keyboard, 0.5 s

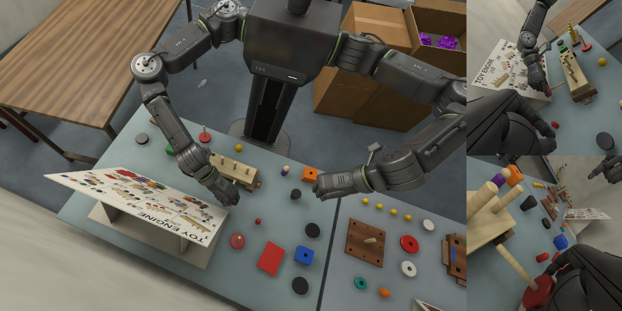R 24 743 219, 3 96 -28, 93 -13 -34, 27, tips 12 13 104, 12 67 105, 5 37 53, -8 33 49, -18 34 44. L 271 595 210, 0 100 0, 100 0 -4, 0, tips 12 -31 104, 16 -40 104, 5 -37 57, -8 -35 51, -18 -33 46. Base. Camera 801, 5 89 46, 100 -6 0

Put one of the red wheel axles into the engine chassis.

R> d6 f17 s1 i2 e1 l2 x15 ring 0 1 -1 little 0 1 -1
